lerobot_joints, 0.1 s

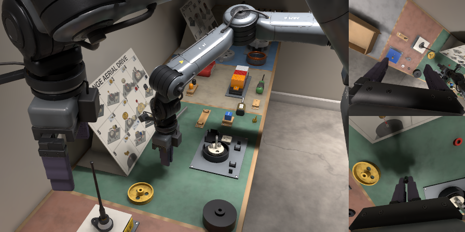R joints 90 5 -113 70 -69 7 -18, 540 -31 57, 1 0 -100, -11 -99 0, 11. L joints 145 -9 128 85 71 49 43, 525 392 436, 11 -5 -99, 33 -94 8, 94. Torso joints 537. Base. Camera 259 680 750, 28 -78 -57, -95 -33 -1
{"right_j1.pos": 90.4, "right_j2.pos": 5.3, "right_j3.pos": -112.6, "right_j4.pos": 69.9, "right_j5.pos": -68.6, "right_j6.pos": 7.5, "right_j7.pos": -17.8, "right_grip.pos": 11, "left_j1.pos": 144.5, "left_j2.pos": -8.7, "left_j3.pos": 127.9, "left_j4.pos": 84.9, "left_j5.pos": 71.2, "left_j6.pos": 48.9, "left_j7.pos": 43.0, "left_grip.pos": 100, "t1.pos": 537.0, "forward.pos": 0.0, "left.pos": 0.0, "turn_left.pos": 0.0}

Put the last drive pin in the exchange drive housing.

{"right_j1.pos": 92.8, "right_j2.pos": 13.4, "right_j3.pos": -110.4, "right_j4.pos": 84.5, "right_j5.pos": -70.7, "right_j6.pos": 4.6, "right_j7.pos": -6.0, "right_grip.pos": 8, "left_j1.pos": 144.5, "left_j2.pos": -8.8, "left_j3.pos": 127.9, "left_j4.pos": 84.9, "left_j5.pos": 71.2, "left_j6.pos": 48.9, "left_j7.pos": 43.0, "left_grip.pos": 100, "t1.pos": 537.0, "forward.pos": 0.0, "left.pos": 0.0, "turn_left.pos": 0.0}
